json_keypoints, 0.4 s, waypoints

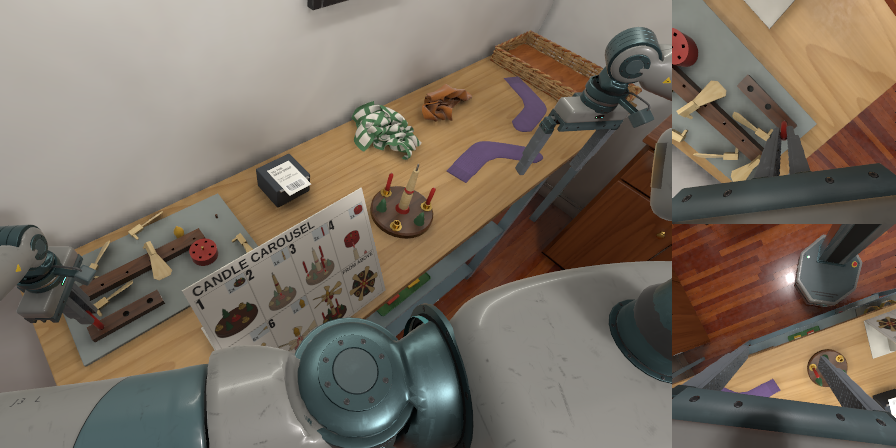R 501 -326 325, 0 0 -100, 0 100 0, 128. L 390 689 96, 1 0 -100, -99 12 -1, 12. Base. Camera -1 299 885, 57 -17 -80, -18 -98 9
{"right": {"points": [501.6, -326.2, 445.3, 501.3, -400.4, 325.5, 501.4, -252.4, 325.2]}, "left": {"points": [388.8, 689.3, 216.2, 374.0, 691.2, 96.1, 405.5, 687.2, 96.3]}, "base": [0.0, 0.0, 0.000]}

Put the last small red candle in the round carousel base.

{"right": {"points": [500.8, -326.4, 445.7, 500.6, -400.6, 325.7, 500.7, -252.6, 325.6]}, "left": {"points": [409.5, 644.8, 298.8, 395.9, 646.4, 178.7, 424.3, 642.9, 178.9]}}
